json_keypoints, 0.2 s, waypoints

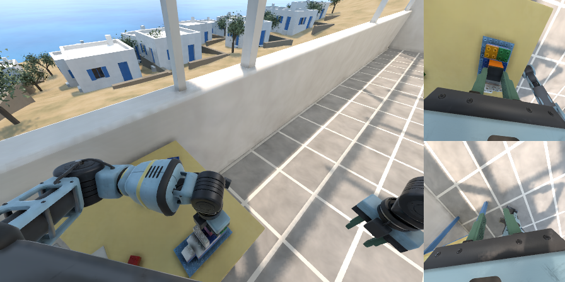R 388 -373 146, 1 0 -100, -81 -58 -1, 39. L 349 52 108, 1 -1 -100, -62 -79 0, 31. Base. Head 10 44. Camera 170 15 647, 71 13 -69, 18 -98 0
{"right": {"points": [386.7, -372.7, 265.9, 411.8, -355.6, 146.1, 363.7, -390.2, 145.7]}, "left": {"points": [348.3, 53.5, 228.4, 333.7, 32.3, 108.4, 365.0, 72.1, 108.3]}, "base": [0.0, 0.0, 0.000], "head": [0.180, 0.760]}

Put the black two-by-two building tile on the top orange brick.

{"right": {"points": [387.1, -372.6, 266.0, 412.2, -355.5, 146.2, 364.1, -390.1, 145.8]}, "left": {"points": [348.2, 54.0, 222.9, 342.9, 45.1, 102.9, 355.5, 61.1, 102.9]}, "base": [-0.2, 0.2, 0.000]}
